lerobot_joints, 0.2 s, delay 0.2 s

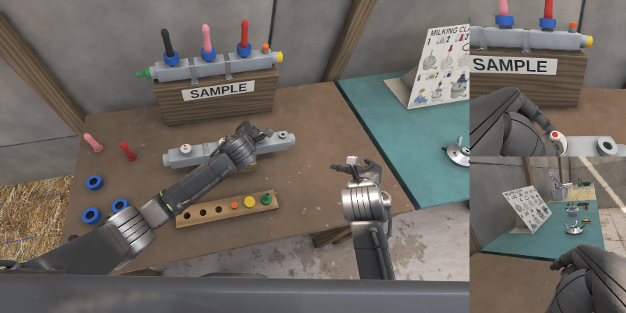R joints -21 11 2 131 -25 -64 103, 431 -311 185, 73 16 -67, 21 -98 0, 60, tips 13 -11 103, 13 88 104, 5 37 62, -9 33 55, -18 32 51. L joints 26 6 -52 89 -13 -57 103, 556 -73 151, 33 -61 -72, -89 -46 -1, 4, tips 13 -27 104, 14 -49 106, 6 -37 56, -9 -35 49, -18 -34 45. Torso joints 855. Base. Head 1 58. Camera 122 0 711, 53 1 -85, 1 -100 0
{"right_j1.pos": -20.8, "right_j2.pos": 11.0, "right_j3.pos": 1.9, "right_j4.pos": 131.0, "right_j5.pos": -24.9, "right_j6.pos": -64.3, "right_j7.pos": 103.3, "right_grip.pos": 75, "right_thumb_x.pos": 12.7, "right_thumb_y.pos": -10.6, "right_thumb_z.pos": 103.2, "right_index_x.pos": 12.7, "right_index_y.pos": 87.5, "right_index_z.pos": 104.3, "right_middle_x.pos": 5.4, "right_middle_y.pos": 36.6, "right_middle_z.pos": 62.4, "right_ring_x.pos": -8.6, "right_ring_y.pos": 33.5, "right_ring_z.pos": 55.4, "right_little_x.pos": -17.9, "right_little_y.pos": 32.3, "right_little_z.pos": 50.6, "left_j1.pos": 25.8, "left_j2.pos": 6.5, "left_j3.pos": -52.1, "left_j4.pos": 88.9, "left_j5.pos": -12.7, "left_j6.pos": -57.1, "left_j7.pos": 103.5, "left_grip.pos": 5, "left_thumb_x.pos": 13.3, "left_thumb_y.pos": -26.8, "left_thumb_z.pos": 104.4, "left_index_x.pos": 13.6, "left_index_y.pos": -49.1, "left_index_z.pos": 106.3, "left_middle_x.pos": 5.9, "left_middle_y.pos": -37.4, "left_middle_z.pos": 55.6, "left_ring_x.pos": -8.7, "left_ring_y.pos": -35.2, "left_ring_z.pos": 49.4, "left_little_x.pos": -17.8, "left_little_y.pos": -34.2, "left_little_z.pos": 44.9, "t1.pos": 855.3, "forward.pos": 0.0, "left.pos": 0.0, "turn_left.pos": 0.0, "pan.pos": 0.8, "tilt.pos": 57.9}

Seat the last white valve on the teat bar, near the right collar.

{"right_j1.pos": -20.8, "right_j2.pos": 11.0, "right_j3.pos": 1.9, "right_j4.pos": 131.0, "right_j5.pos": -25.0, "right_j6.pos": -64.4, "right_j7.pos": 103.3, "right_grip.pos": 74, "right_thumb_x.pos": 12.5, "right_thumb_y.pos": -10.3, "right_thumb_z.pos": 103.3, "right_index_x.pos": 12.6, "right_index_y.pos": 89.0, "right_index_z.pos": 104.2, "right_middle_x.pos": 5.3, "right_middle_y.pos": 36.1, "right_middle_z.pos": 62.5, "right_ring_x.pos": -8.7, "right_ring_y.pos": 33.6, "right_ring_z.pos": 55.1, "right_little_x.pos": -17.7, "right_little_y.pos": 32.2, "right_little_z.pos": 50.6, "left_j1.pos": 25.3, "left_j2.pos": 8.4, "left_j3.pos": -51.5, "left_j4.pos": 92.8, "left_j5.pos": -11.2, "left_j6.pos": -59.1, "left_j7.pos": 102.4, "left_grip.pos": 12, "left_thumb_x.pos": 13.1, "left_thumb_y.pos": -21.8, "left_thumb_z.pos": 104.2, "left_index_x.pos": 12.8, "left_index_y.pos": -51.8, "left_index_z.pos": 106.3, "left_middle_x.pos": 5.8, "left_middle_y.pos": -37.3, "left_middle_z.pos": 55.2, "left_ring_x.pos": -8.3, "left_ring_y.pos": -35.2, "left_ring_z.pos": 48.7, "left_little_x.pos": -17.4, "left_little_y.pos": -34.2, "left_little_z.pos": 44.9, "t1.pos": 855.3, "forward.pos": 0.0, "left.pos": 0.0, "turn_left.pos": 0.0, "pan.pos": 0.8, "tilt.pos": 57.9}
